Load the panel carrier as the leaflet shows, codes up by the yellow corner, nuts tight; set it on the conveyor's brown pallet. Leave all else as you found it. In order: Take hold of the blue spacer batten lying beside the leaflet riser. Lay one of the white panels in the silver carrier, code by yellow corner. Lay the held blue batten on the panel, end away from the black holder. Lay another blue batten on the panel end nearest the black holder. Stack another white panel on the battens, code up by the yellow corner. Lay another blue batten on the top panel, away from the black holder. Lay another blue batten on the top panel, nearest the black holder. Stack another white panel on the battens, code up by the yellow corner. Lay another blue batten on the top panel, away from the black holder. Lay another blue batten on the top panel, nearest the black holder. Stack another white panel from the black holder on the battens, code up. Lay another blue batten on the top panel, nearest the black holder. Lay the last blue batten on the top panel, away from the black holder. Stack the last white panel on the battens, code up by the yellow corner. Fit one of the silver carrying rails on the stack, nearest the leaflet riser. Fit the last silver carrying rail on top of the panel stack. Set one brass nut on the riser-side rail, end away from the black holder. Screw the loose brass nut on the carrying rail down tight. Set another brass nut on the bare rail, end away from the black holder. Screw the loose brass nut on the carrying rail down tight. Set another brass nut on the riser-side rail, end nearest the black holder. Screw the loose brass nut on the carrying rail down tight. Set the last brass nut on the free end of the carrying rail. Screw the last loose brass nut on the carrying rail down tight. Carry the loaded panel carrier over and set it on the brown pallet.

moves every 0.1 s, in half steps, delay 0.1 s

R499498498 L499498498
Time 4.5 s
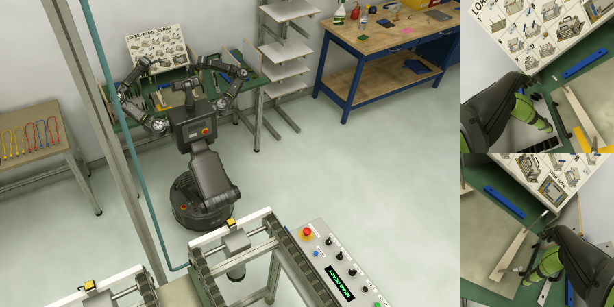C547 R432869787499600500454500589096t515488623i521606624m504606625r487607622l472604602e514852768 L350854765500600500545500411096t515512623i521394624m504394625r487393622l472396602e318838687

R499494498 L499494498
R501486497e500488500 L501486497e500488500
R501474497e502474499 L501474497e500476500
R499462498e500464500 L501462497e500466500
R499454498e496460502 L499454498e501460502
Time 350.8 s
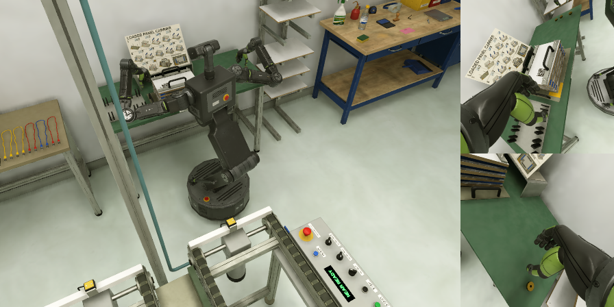C547 R521859819500600500420500559050t515514625i521579625m504579625r487580622l472582609e572853754 L360823708500600500460500408050t515485624i521421625m504421625r487420621l472419610e345828635

R583556548502498499500e498512486
R580556547502496499500e498506494
R575564545e497506499
R563568537e496508502
R540568523501500497500e496512495
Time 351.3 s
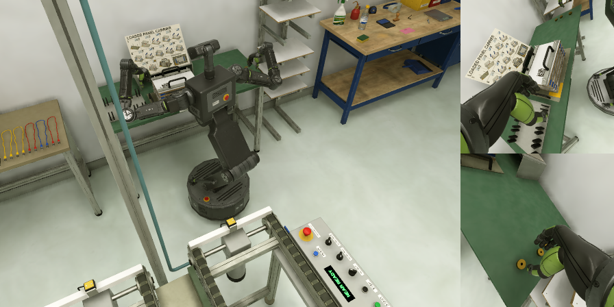C547 R542877832499600500418500558050t515514625i521579625m504579625r487580622l472582609e572856752 L360823709500600500460500408050t515485624i521421625m504421625r487420621l472419610e345828635

R515560509e494514492
R501536502
hold
hold
hold
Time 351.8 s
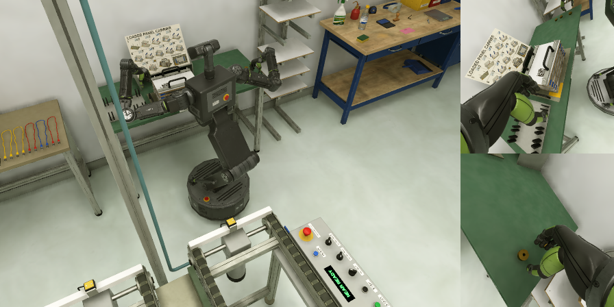C547 R544885833500600500418500558050t515514625i521579625m504579625r487580622l472582609e571858751 L360823708500600500460500408050t515485624i521421625m504421625r487420621l472419610e345828635

R500498500
hold
R496508495t500505499i500498500r500498500l500498500
R488528487t501510499i499496500m500498500
R489542485t500504499i500499500m500499500
R494546492t500498500m500498500
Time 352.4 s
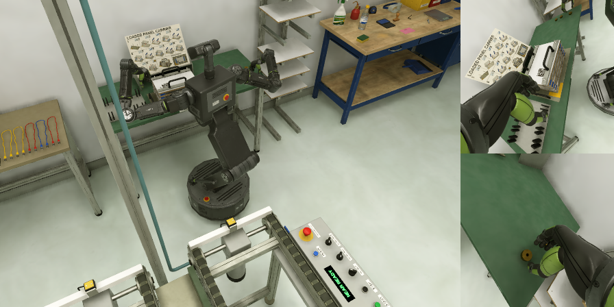C547 R542891831500600500418500558041t515521624i521577625m504578625r487578622l473580609e571860748 L360823708500600500460500408050t515485624i521421625m504421625r487420621l472419610e345828635

R497540497i500501500e492518492
R497534499e491518495
R500524500
hold
R500508500
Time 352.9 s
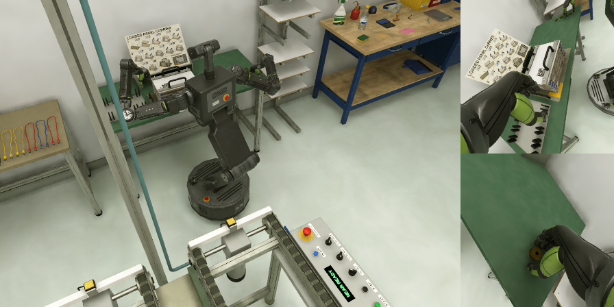C547 R542898831500600501418499558045t515517624i521577625m504577625r487578622l472580609e569863747 L360823708500600500460500408050t515485624i521421625m504421625r487420621l472419610e345828635

hold
Rt500499500
R502504499t500505500i500496500m500496500r500495500l500496500
R502500499
R500496500m500495500r500494500l500496500
Rt500504500i500495500m500496500r500494500l500496500
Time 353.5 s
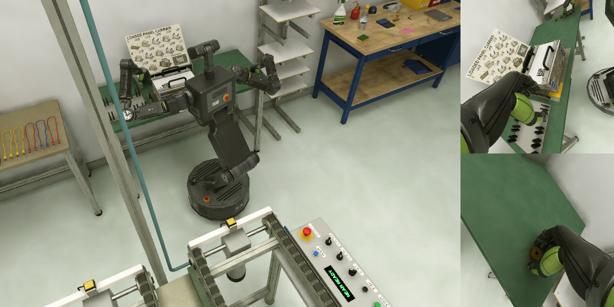C547 R542898831500600500418500558038t515521624i521574625m504573625r487573622l473576609e569863747 L360823708500600500460500408050t515485624i521421625m504421625r487420621l472419610e345828635

Rt500503500i500495500m500496500r500494500l500496500
Rt500503500i500496500m500496500r500494500l500496500
Rt500503500i500495500m500496500r500494500l500495500
Rt500503500i500496500m500496500r500494500l500495500
Rt500504500i500496500m500496500r500494500l500495500
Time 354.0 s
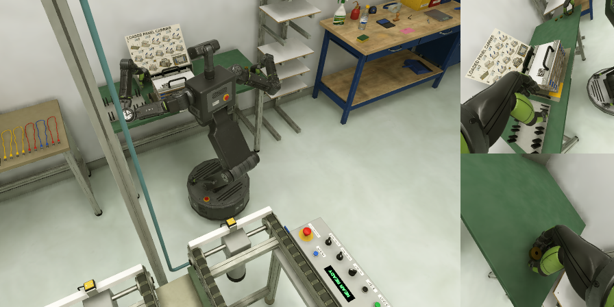C547 R542898831500600500418500558027t515525624i521567625m504567625r487563622l472569609e569863747 L360823708500600500460500408050t515485624i521421625m504421625r487420621l472419610e345828635

Rt500504500i500495500m500496500r500494500l500495500
Rt500499500i500501500m500496500r500494500l500495500
Rt500501500i500499500m499500500r500501500l500496500
Rt500507499i500497499
Rt501512497i500494498m500499499
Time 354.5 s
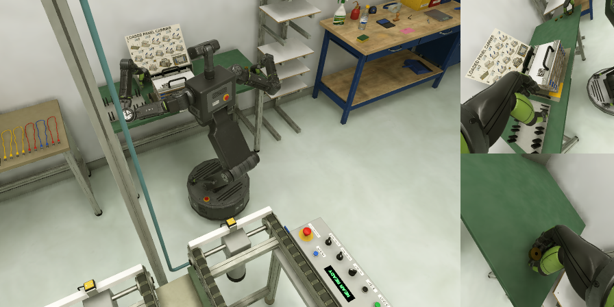C547 R542897831500600500418500558024t515526624i521566626m503565625r487559622l472562609e569863747 L360823708500600500460500408050t515485624i521421625m504421625r487420621l472419610e345828635

Rt500509498i500495499
Rt501508498i499494499m501497499r500499500l500498500
hold
Ri499493498l500499500
Rt501508498m500497499
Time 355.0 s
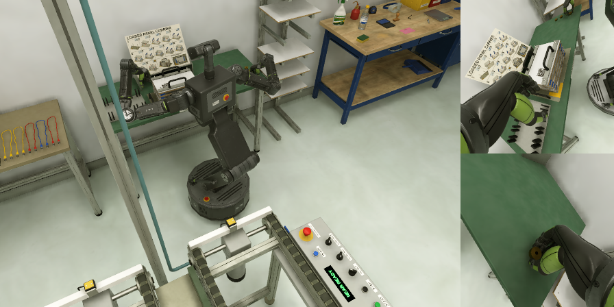C547 R542897831500600500418500558023t515528624i521566626m504565625r487559622l472561609e569863747 L360823708500600500460500408050t515485624i521421625m504421625r487420621l472419610e345828635

R497500499i500493498
Rt500509498
R497498499
Rt501510498
hold
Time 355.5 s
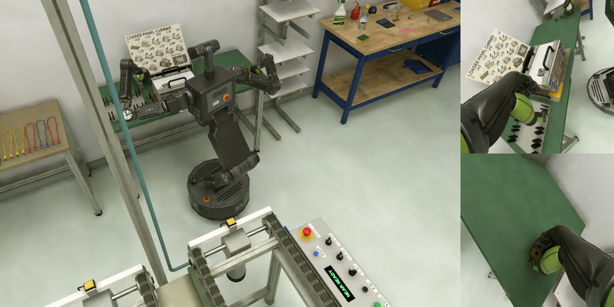C547 R542898831500600500418500558022t515527624i521565625m504564625r487559622l472561609e569863746 L360823708500600500460500408050t515485624i521421625m504421625r487420621l472419610e345828635

R498494501t501511498
R491474499i500493498
R481452495m500497499
R459446489t501511497e502492506
R435452484i499492498e500498506
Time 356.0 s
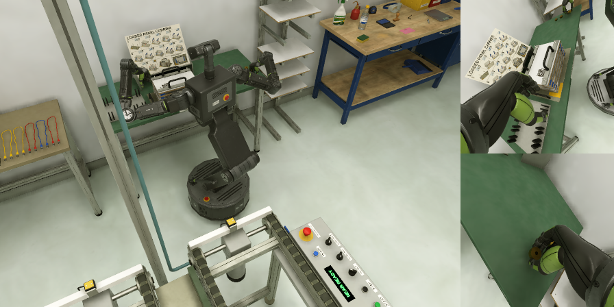C547 R537890830500600500418500558022t515528624i522566625m504564625r487559622l472561609e570861747 L360823709500600500460500408050t515485624i521421625m504421625r487420621l472419610e345828635

R416458480e501496508
R406462476e501494513
R404464477e500492522
R402464478501498502500e500488530
R402464478e497484540
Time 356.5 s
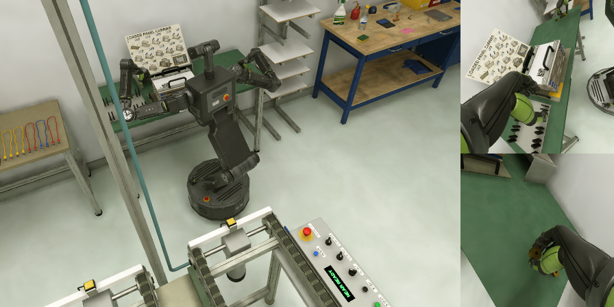C547 R513880824501600501418500558022t515528624i521566626m504564625r487559622l472561609e570859752 L360823708500600500460500408050t515485624i521421625m504421625r487420621l472419610e345828635

R402464478e496476547
R403466479e493470557
R402464478499500503500e489460567
R402464478
R402464478e490418576
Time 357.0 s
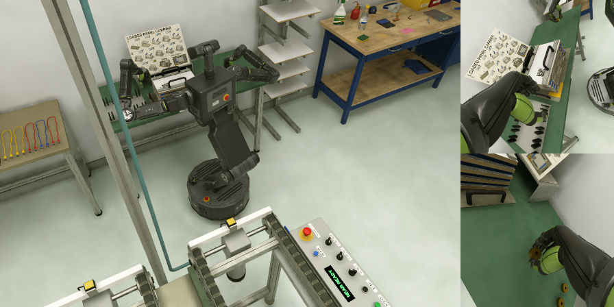C547 R487871817500600500418500557022t515528624i521566626m504564625r487559622l472561609e568848769 L360823709500600500460500408050t515485624i521421625m504421625r487420621l472419610e345828635

R404464477e483394579
R403464475e464390582
R399464477e447400582
R400464478e433404579
R402464482499500503500
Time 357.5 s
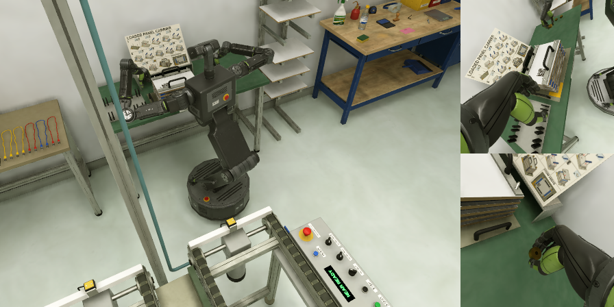C547 R460862812501600500418501558022t515528624i521566626m504564625r487559622l472561609e556820791 L360824709500600500460500408050t515485624i521421625m504421625r487420621l472419610e345828635

R401464485
R401464487
R403464486
R403464486
R403466486
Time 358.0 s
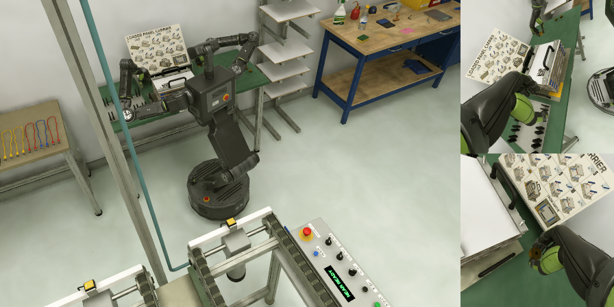C547 R433853808500600500418500558022t515528624i521566626m504564625r487559622l472561609e530799804 L360824709500600500460500408050t515485624i521421625m504421625r487420621l472419610e345828635

R406470487e401452513
R412474486501498502500e406458504
R433494489
R460514493
R484514498
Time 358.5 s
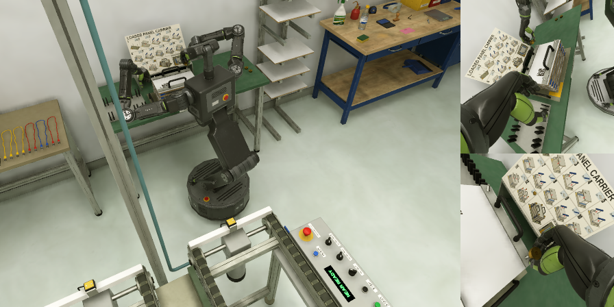C547 R412850805501600500418500557022t515528624i521566626m504564625r487559622l472561609e508791806 L359824708500600500460500408050t515485624i521421625m504421625r487420621l472419610e345828635

hold
hold
hold
hold
hold
hold
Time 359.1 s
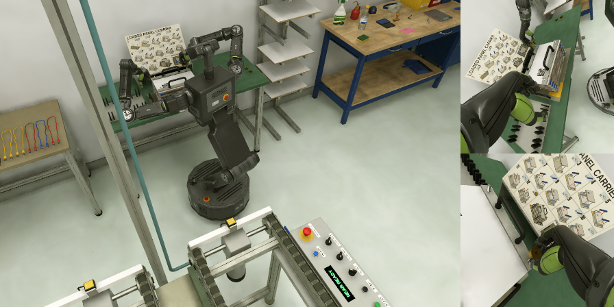C547 R412851805500600500418500557022t515528624i521566626m504564625r487559622l472561609e507791806 L360824708500600500460500408050t515485624i521421625m504421625r487420621l472419610e345828635

R504496500
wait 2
R504498498
hold
R504500500
R507502501
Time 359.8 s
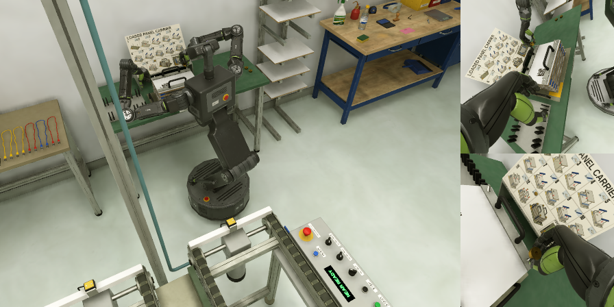C547 R412851805500600500418500557022t515528624i521566626m504564625r487559622l472561609e508792806 L360824709500600500460500408050t515485624i521421625m504421625r487420621l472419610e345828635

R509506501499500498500
R509506501
R509504501497500499500
R510504502
R507504501
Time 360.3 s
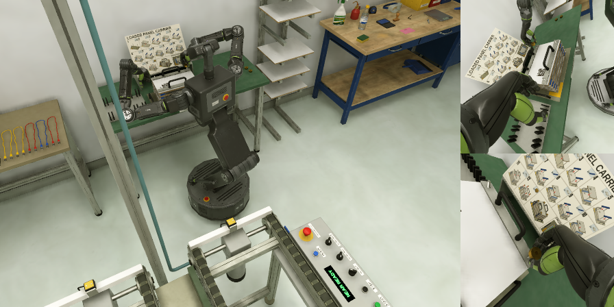C547 R414853806501600499418502557022t515528624i521566626m504564625r487559622l472561609e509793807 L360824709500600500460500408050t515485624i521421625m504421625r487420621l472419610e345828635

hold
R504498498
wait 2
R503502501
R503506501
R502506504
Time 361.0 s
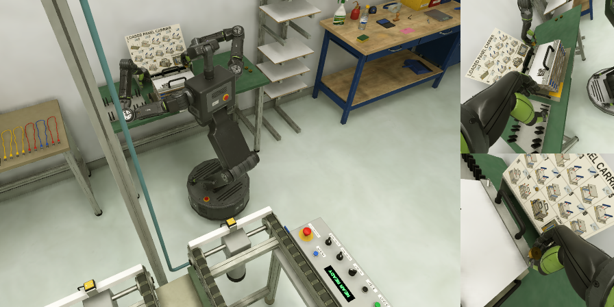C547 R415854806501600499418502557022t515528624i521566626m504564625r487559622l472561609e510793807 L360824708500600500460500408050t515485624i521421625m504421625r487420621l472419610e345828635

R500502504
R500498500
R500498494t502512497m500498500
R501498493
R506498493
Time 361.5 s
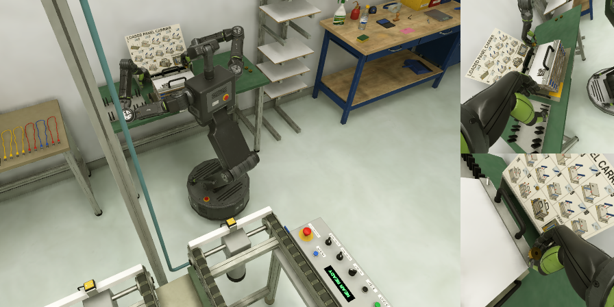C547 R414855806501600499418502557022t515527624i521565625m504564625r487559622l472561609e509794807 L360824709500600500460500408050t515485624i521421625m504421625r487420621l472419610e345828635

R507498497
R508500499
R507500501
R504500505
R502500504
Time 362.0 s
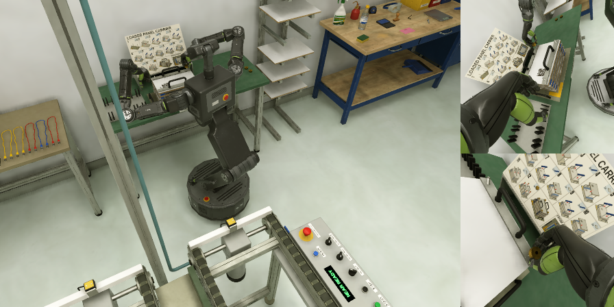C547 R415855806501600499418501557022t516528624i521567626m503565626r487559622l472561609e510794807 L360824708500600500460500408050t515485624i521421625m504421625r487420621l472419610e345828635

R498500501
hold
R501498497
R503498497t500510498m500497499
hold
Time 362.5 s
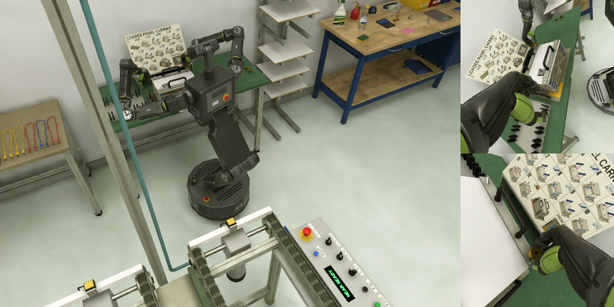C547 R415855806501600499418502557022t516528624i521566626m503564626r487559622l472561609e509794807 L360824709500600500460500408050t515485624i521421625m504421625r487420621l472419610e345828635

hold
R502502499
R502506499
R502508499
R502508499
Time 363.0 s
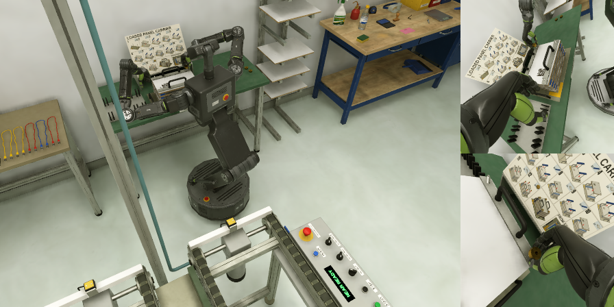C547 R415856806501600499418502557022t516528624i521566626m503564626r487559622l472561609e509795808 L360824709500600500460500408050t515485624i521421625m504421625r487420621l472419610e345828635

R504508498
R504508498
R503504501
hold
hold
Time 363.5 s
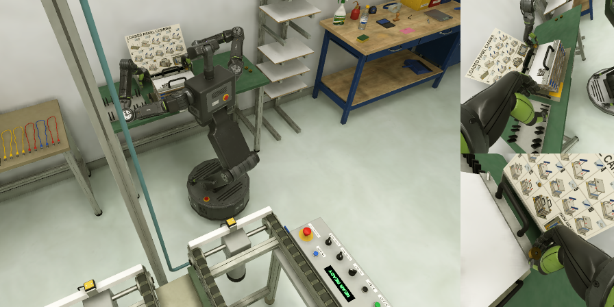C547 R415858806501600499418501557022t516528625i521566626m503564626r487559622l472561609e509796808 L360824708500600500460500408050t515485624i521421625m504421625r487420621l472419610e345828635

Rt500511497
R502500499t500508498i500494499
Rt500503500i500498500m500499500
Rt500499500i500501500m500501500r500501500l500501500
Rt500497500i500503500m500504500r500504500l500504500
Rt500495500i500505500m500506500r500506500l500506500
Rt500489500i500512500m500512500r500513500l500516500
Rt500492500i500508500l499515500
Rm501506500r500511500l500510500
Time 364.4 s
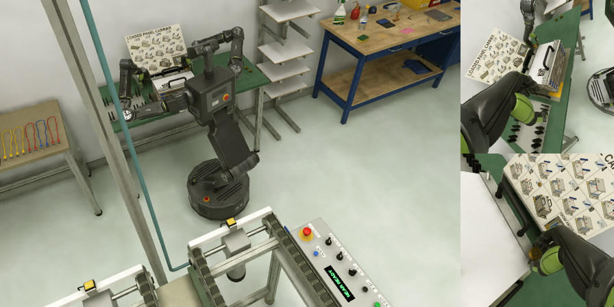C547 R415859806501600499418502557040t516519625i521575626m503573626r487569622l472573610e509796808 L360824709500600500460500408050t515485624i521421625m504421625r487420621l472419610e345828635

Rt500499500
hold
Rt500501500i500499500
R502492499e498490496
R499488503503500501500
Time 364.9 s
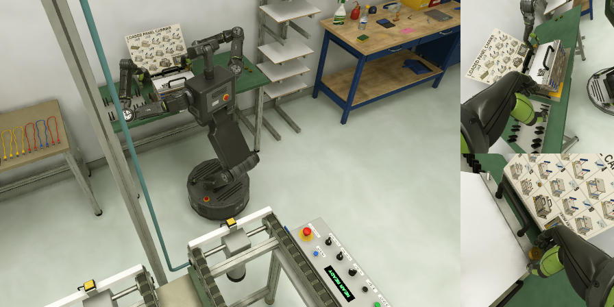C547 R415859806501600499418502557044t515517625i521577626m504577626r487577622l472579610e509795808 L360824709500600500460500408050t515485624i521421625m504421625r487420621l472419610e345828635

R489490509
R479496513501500502500
R476500505
R478500494
R476500495t501507499
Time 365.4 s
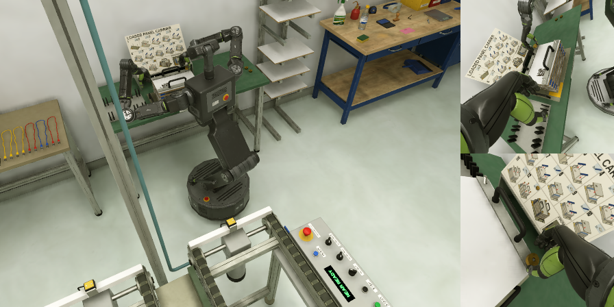C547 R410857808500600500418500557051t514511625i521576626m504577626r487577622l472579610e504794808 L360823708500600500460500408050t515485624i521421625m504421625r487420621l472419610e345828635

R476500504t502509499
R478498515t501511499
R486498523t499513499
R497498529t496513499
R508500529t494509499
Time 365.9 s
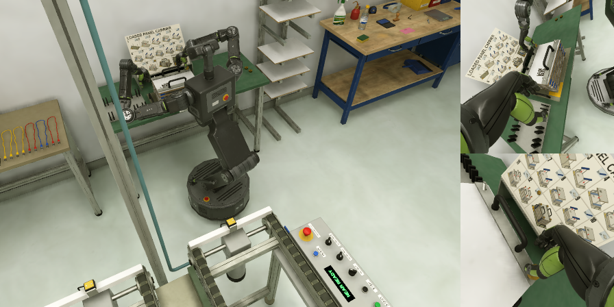C547 R404857809500600499418500557043t521518624i521576626m504577626r487577622l472579610e500795808 L359824708500600500460500408050t515485624i521421625m504421625r487420621l472419610e345828635

R521500524t492504500
R527500517t494499500
R528498504t496496501
R527498493t498494501e521496498
R522498485t501492501
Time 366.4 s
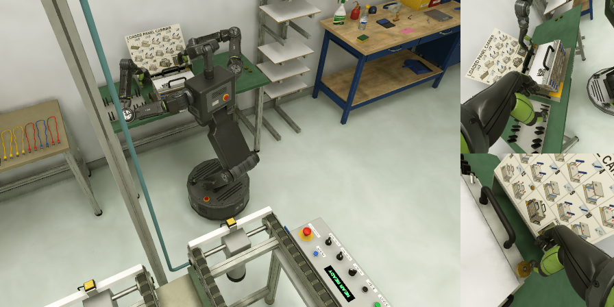C547 R409857814500600500418500557035t512527623i521576626m504577626r487577622l472579610e506796808 L360824709500600500460500408050t515485624i521421625m504421625r487420621l472419610e345828635

R518500480t502489501
R508500473t504489501
R499500470t506490501
R487498473t508494501
R478498479t509498501
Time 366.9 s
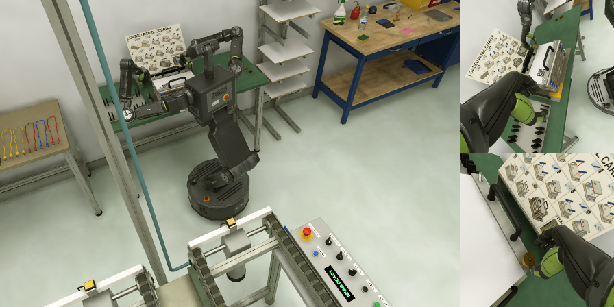C547 R412858809500600500418500557049t510513624i521576626m504577626r487577622l472579610e506795808 L360823709500600500460500408050t515485624i521421625m504421625r487420621l472419610e345828635

R474498489t508502500
R473498503t506506500
R479498513t502507500
R489498520t499509500
R497498525t497509500
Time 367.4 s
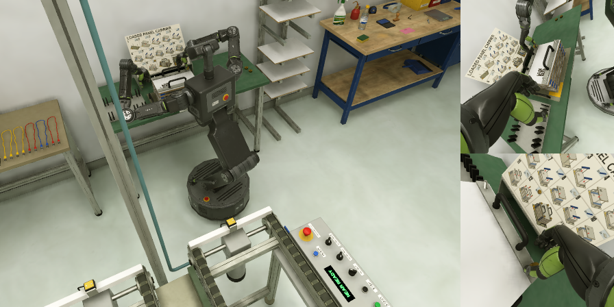C547 R405858808500600500418500557050t521511625i521576626m504577626r487577622l472579610e500795808 L359824708500600500460500408050t515485624i521421625m504421625r487420621l472419610e345828635

R507498527t495509499e506498500
R518498527t492507499
R526498522t490503499
R532502509t489498500
R532502498t491493501
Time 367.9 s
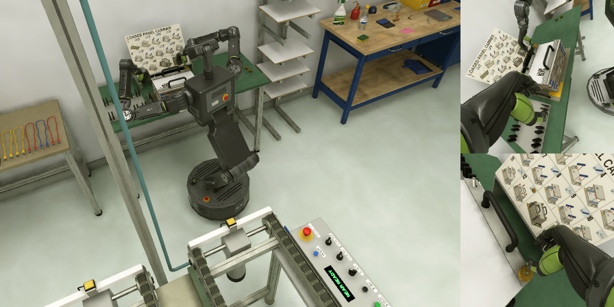C547 R407857814500600500418500557034t518527623i521576626m504577626r487577622l472579610e504795808 L359824709500600500460500408050t515485624i521421625m504421625r487420621l472419610e345828635

R527502487t493490501
R521500476t497488502
R510500472t500488501
R499500470500500500500t504490501
R487498475t506493501
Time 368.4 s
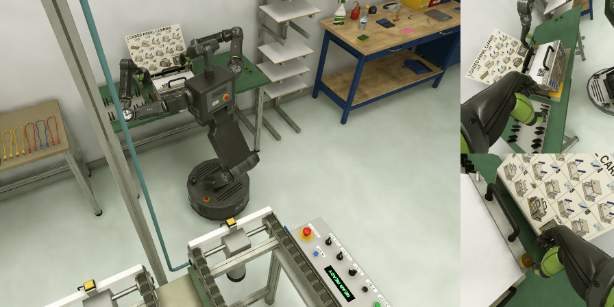C547 R412858811500600500418500557045t507517624i521576626m504577626r487577622l472579610e507795808 L360823709500600500460500408050t515485624i521421625m504421625r487420621l472419610e345828635

R481498480t509497501
R476498488t509501501
R474498500t509506501
R479498511t506510500
R484498519t503513500
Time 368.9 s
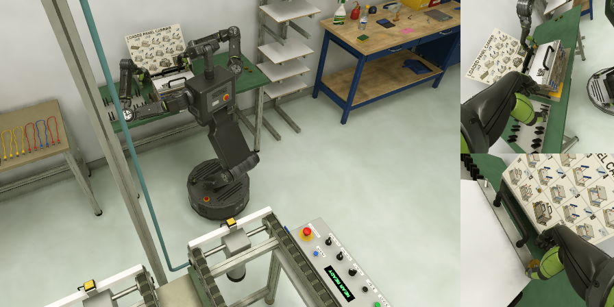C547 R406858808500600500418500557055t518506625i521576626m504577626r487577622l472579610e501795808 L360824708500600500460500408050t515485624i521421625m504421625r487420621l472419610e345828635

R495498526t499514499e497498499
R508498529t496512499
R518498527t493508499
R525500520t491503500
R531500507t490498500
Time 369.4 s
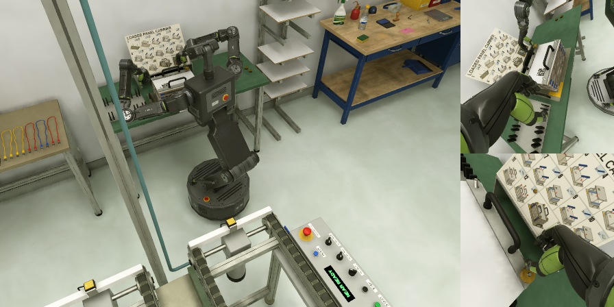C547 R406857813500600500418500557036t521525623i521576626m504577626r487577622l472579610e503795808 L359824708500600500460500408050t515485624i521421625m504421625r487420621l472419610e345828635

R531500496t492494500
R527502487t494491501
R521500478t497488501
R510500472t500487502
R499500470t503488502
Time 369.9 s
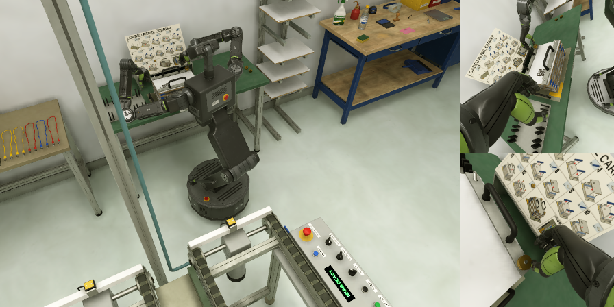C547 R412858812500600500418500558039t508522623i521576626m504577626r487577622l472579610e507796808 L360824709500600500460500408050t515485624i521421625m504421625r487420621l472419610e345828635

R489500472t506492501
R480498478t509497501
R474498489t510501501
R474498500t509505500e471492497
R479498511t506509500
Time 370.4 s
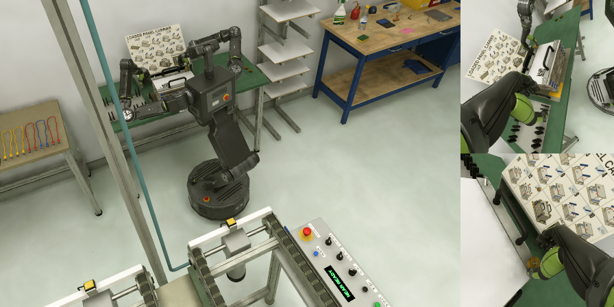C547 R408858807500600500418500557055t515506625i521576626m504577626r487577622l472579610e502794808 L360823708500600500460500408050t515485624i521421625m504421625r487420621l472419610e345828635

R486498519t502512500
R493498516t499513499
Rt495512499
Rt493508499
Rt493505499
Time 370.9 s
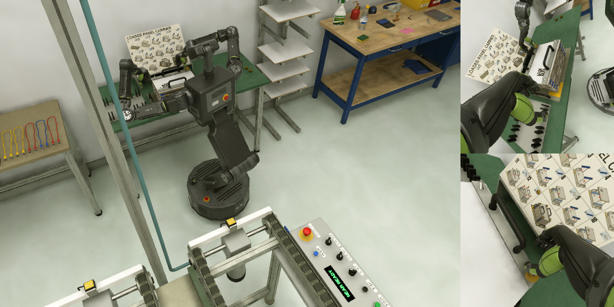C547 R404858810500600500418500557042t521519624i521576626m504577626r487577622l472579610e500794808 L359824708500600500460500408050t515485624i521421625m504421625r487420621l472419610e345828635

Rt492502500
Rt492500500
Rt492498500
R506498508t493496500
R509498518t493495500
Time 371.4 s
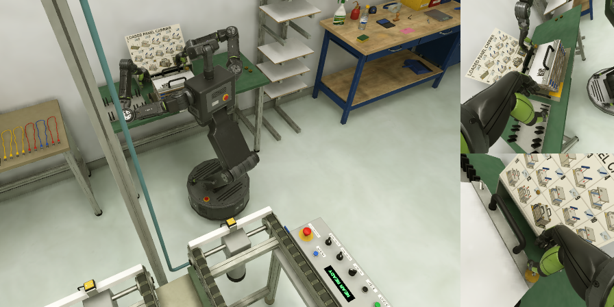C547 R404858810500600500418500557038t517524624i521576626m504577626r487577622l472579610e500795808 L359824708500600500460500408050t515485624i521421625m504421625r487420621l472419610e345828635

R515498522t493494500
R523500519t493492500
R527500513t494491501
R531500502t496489501
R528500490t499489501
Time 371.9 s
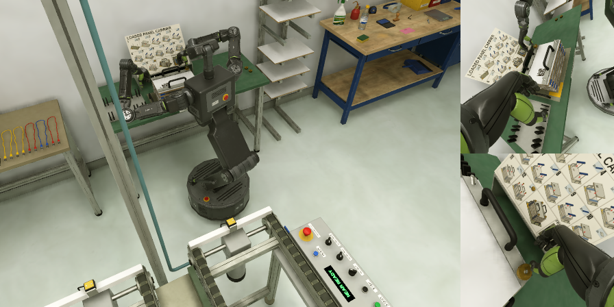C547 R408858814500600500418500558039t510522624i521576626m504577626r487577622l472579610e505796808 L360824709500600500460500408050t515485624i521421625m504421625r487420621l472419610e345828635

R523500482t502490501
R514498477t504494500
R505498474t504498500
R495498476t504501500e488488496
R485498480t503505500
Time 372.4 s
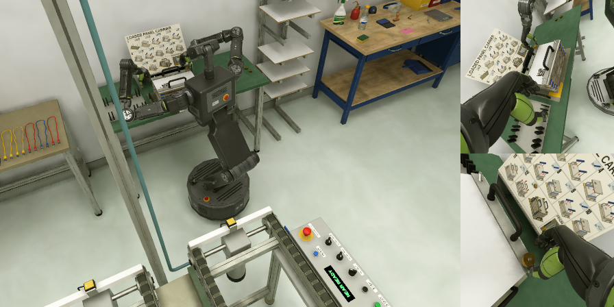C547 R412858809500600500418500557050t512511624i521576626m504577626r487577622l472579610e506795808 L360824708500600500460500408050t515485624i521421625m504421625r487420621l472419610e345828635

R479498487t504507500
R477498497t503508500
R477498507t503510500
R480498519t501512500
R489498526t499513499
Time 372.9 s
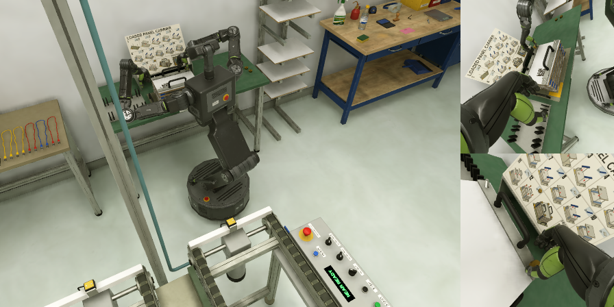C547 R406858807500600500418500557049t519512625i521576626m504577626r487577622l472579610e500794808 L360824708500600500460500408050t515485624i521421625m504421625r487420621l472419610e345828635

R501498530t496511499
R512500530t494506499
R523500523t494501499
R529498512t496498500
R530498500t496494501
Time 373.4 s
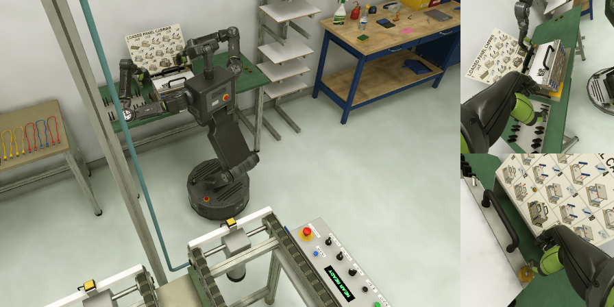C547 R407858814500600500418500557035t515526623i521576626m504577626r487577622l472579610e504796808 L360824709500600500460500408050t515485624i521421625m504421625r487420621l472419610e345828635

R527498491t498493501
R521500483t500490501
R515500474t502488501e507492497
R507500469t503488501
R494498470t506490501
